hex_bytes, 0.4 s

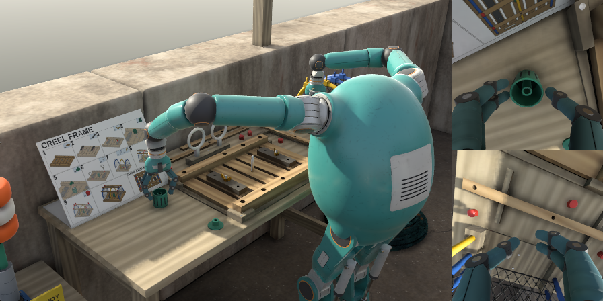R 378 829 2030, 0 100 0, -94 0 35, 26, tips 0 -22 145, 12 21 146, -12 21 147. L -235 911 1518, 1 100 0, 94 -1 34, 58, tips 0 38 146, 12 -38 147, -12 -37 147. Base. Camera 955, 0 44 90, 100 0 0

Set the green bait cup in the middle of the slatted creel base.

800800800800800800CBC8008008008008008008008008007F47FF859800800800A888007B9801800852801800851801800800800
